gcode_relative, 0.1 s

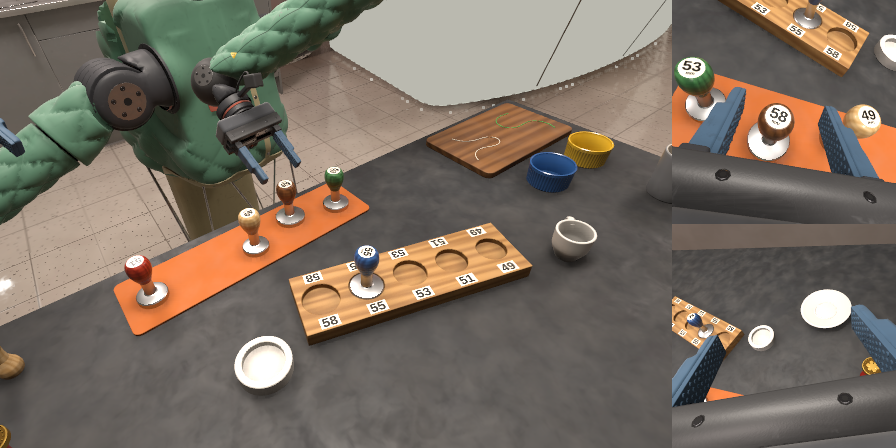R 524 -538 331, 87 21 -44, 23 -97 -1, 110. L 484 -140 120, 83 -3 -55, -3 -100 0, 64. Camera 1020 -499 528, -56 51 -65, 71 71 -5

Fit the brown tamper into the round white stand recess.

T1 G91 G1 X1.0 Y0.5 Z-0.3
T2 G91 G1 X0.5 Y0.6 Z-0.8
